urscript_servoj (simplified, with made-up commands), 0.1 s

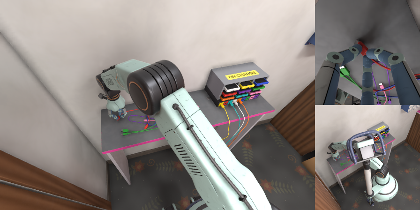R joints -25 49 69 -4 55 97, 548 271 882, -1 0 -100, 35 -94 0, 6, tips 0 -20 151, 6 3 145, -5 3 145. Torso joints 278. Base. Head -15 50. Camera 46 190 1524, 62 -17 -77, -26 -97 0
servoj([-0.4450, 0.8561, 1.2100, -0.0693, 0.9631, 1.6976])
rq_move(245)
set_thumb([0.000, -0.020, 0.151])
set_index([0.006, 0.003, 0.145])
set_middle([-0.005, 0.003, 0.145])
set_torso([0.278])
set_base([0.000, 0.000, 0.0000])
set_head([-0.2634, 0.8733])

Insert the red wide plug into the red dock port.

servoj([-0.4452, 0.8579, 1.2090, -0.0724, 0.9629, 1.6997])
rq_move(244)
set_thumb([0.000, -0.016, 0.151])
set_index([-0.010, 0.000, 0.135])
set_middle([0.007, -0.003, 0.137])
set_base([0.000, 0.000, -0.0001])
